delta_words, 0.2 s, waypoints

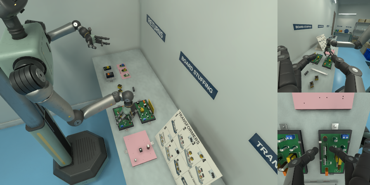R -73 1059 730, 0 100 -1, -92 0 -40, 29, tips 0 -24 145, 23 102 129, 0 22 147, -23 93 137. L -316 715 1155, 62 9 -78, -78 1 -62, 39, tips 0 29 145, 23 -99 132, 0 -28 146, -23 -99 132. Base. Camera 1125, 0 73 68, 100 0 0

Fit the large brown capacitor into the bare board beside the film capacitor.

R right 19 up 11 near 31 tipnear 1 ccw 11 tipright 1 open 1t500500500i500500500m500501500r500504496 L right 0 open 1t500501500i500496496m500500500r500496496 B500500500
